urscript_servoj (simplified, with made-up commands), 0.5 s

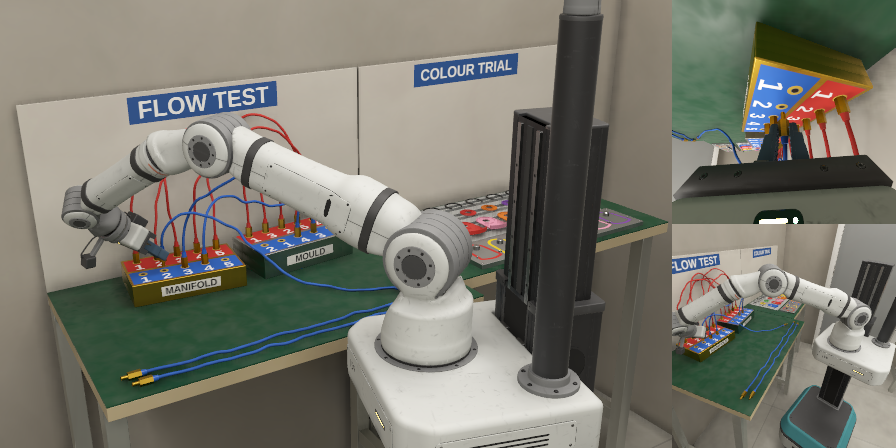R joints 41 65 56 -47 79 122, 466 -561 894, -61 -42 -68, 57 -82 0, 14. Torso joints 501. Base. Camera 451 1033 1532, -22 -91 -35, -97 24 -2
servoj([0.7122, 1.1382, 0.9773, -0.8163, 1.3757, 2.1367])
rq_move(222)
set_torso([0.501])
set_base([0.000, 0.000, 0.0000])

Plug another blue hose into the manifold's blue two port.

servoj([0.7118, 1.1610, 0.9778, -0.8198, 1.3609, 2.1534])
rq_move(254)
